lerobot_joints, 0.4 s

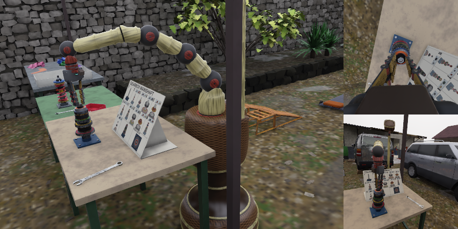R joints 15 39 10 50 0 81 51, 758 -200 240, -1 0 -100, -92 -40 1, 29. Torso joints 106. Base. Camera 985 1333 670, -42 -84 -35, -88 48 -7
{"j1.pos": 15.5, "j2.pos": 38.7, "j3.pos": 10.4, "j4.pos": 50.1, "j5.pos": 0.0, "j6.pos": 81.1, "j7.pos": 51.0, "grip.pos": 22, "t1.pos": 106.4, "forward.pos": 0.0, "left.pos": 0.0, "turn_left.pos": 0.0}

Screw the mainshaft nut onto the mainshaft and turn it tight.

{"j1.pos": 15.7, "j2.pos": 38.5, "j3.pos": 10.5, "j4.pos": 50.3, "j5.pos": 0.5, "j6.pos": 80.8, "j7.pos": -2.0, "grip.pos": 22, "t1.pos": 106.4, "forward.pos": 0.1, "left.pos": 0.0, "turn_left.pos": 0.0}
